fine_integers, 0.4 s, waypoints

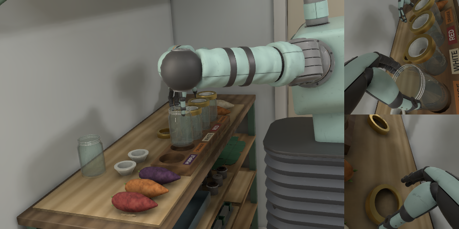R 565 -343 58, 0 0 -100, 64 76 0, 81, tips 13 -10 103, 18 88 105, 3 89 106. L 439 90 165, 0 0 -100, -64 77 1, 61, tips 13 -3 105, 17 -77 106, 3 -76 105. Base. Camera -17 1247 539, 37 -88 -30, -93 -36 -9
56539,-34274,5833,-10773,-29471,35,8060,1256,-1024,10328,1793,8761,10477,335,8938,10555,43949,9019,16477,10679,-29514,-73,6101,1278,-300,10482,1731,-7708,10556,298,-7615,10522,0,0,0

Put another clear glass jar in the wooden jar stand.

56525,-34262,5851,-10773,-29472,30,8014,1236,-1021,10372,1804,8863,10438,341,8959,10552,43904,9221,14889,10680,-29516,-75,4656,1382,-2316,10367,1748,-6415,10581,333,-6922,10450,4,8,1
